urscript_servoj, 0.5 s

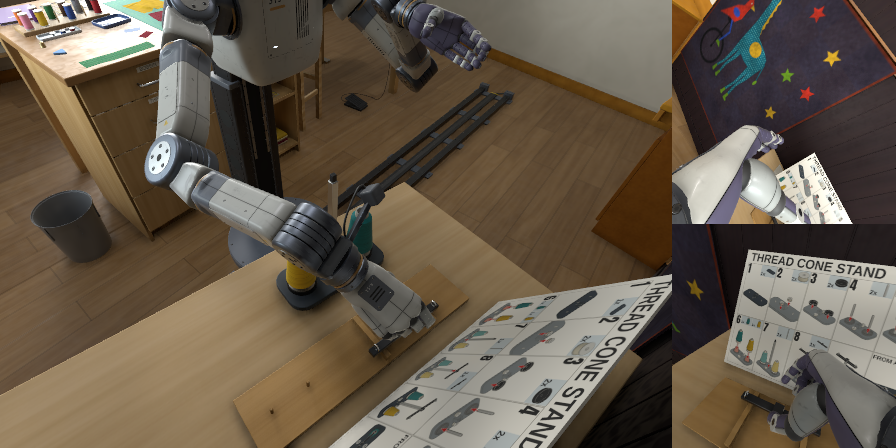R joints 52 40 -30 62 69 -56 15, 736 -345 88, 12 50 -86, 99 -14 6, 27, tips 15 17 124, 15 76 126, 6 43 74, -10 40 66, -21 39 59. L joints 46 20 -40 134 2 -86 140, 544 23 348, 62 -78 -2, -76 -61 22, 96, tips 15 12 123, 21 -106 124, 4 -106 125, -13 -107 122, -28 -104 102. Torso joints 660. Base. Camera 837 -660 601, -44 53 -73, 76 65 2
servoj([0.9090, 0.6954, -0.5218, 1.0754, 1.2048, -0.9842, 0.2685]) # right
rq_move(182) # right
set_thumb([0.015, 0.017, 0.124]) # right
set_index([0.015, 0.076, 0.126]) # right
set_middle([0.006, 0.043, 0.074]) # right
set_ring([-0.010, 0.040, 0.066]) # right
set_little([-0.021, 0.039, 0.059]) # right
servoj([0.8104, 0.3441, -0.6996, 2.3398, 0.0374, -1.4930, 2.4375]) # left
rq_move(0) # left
set_thumb([0.015, 0.012, 0.123]) # left
set_index([0.021, -0.106, 0.124]) # left
set_middle([0.004, -0.106, 0.125]) # left
set_ring([-0.013, -0.107, 0.122]) # left
set_little([-0.028, -0.104, 0.102]) # left
set_torso([0.660])
set_base([0.000, 0.000, 0.0000])

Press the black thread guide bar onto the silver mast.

servoj([0.8989, 0.6761, -0.5137, 1.0326, 1.2007, -0.9739, 0.3238]) # right
rq_move(181) # right
set_thumb([0.015, 0.017, 0.125]) # right
set_index([0.015, 0.077, 0.126]) # right
set_middle([0.006, 0.044, 0.073]) # right
set_base([0.000, 0.000, -0.0001])
